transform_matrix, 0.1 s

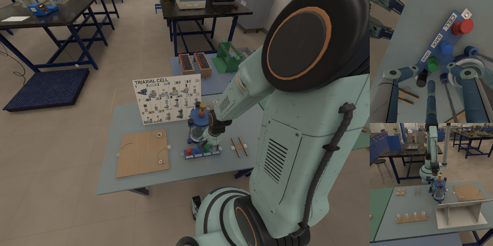R 305 20 81, -1 1 -100, 100 9 -1, 39, tips 0 -27 146, 24 14 146, -24 14 146. Base. Camera 41 199 718, 56 -9 -82, -16 -99 0
matrix: -0.087 0.996 -0.007 0.305 0.996 0.087 0.012 0.020 0.013 -0.006 -1.000 0.081; gripper: 0.039; thumb: 0.000 -0.027 0.146; index: 0.024 0.014 0.146; middle: -0.024 0.014 0.146
base: 0.000 0.000 0.000

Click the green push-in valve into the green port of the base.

matrix: -0.088 0.996 -0.008 0.293 0.996 0.088 0.012 -0.001 0.013 -0.007 -1.000 0.106; middle: -0.025 0.014 0.146
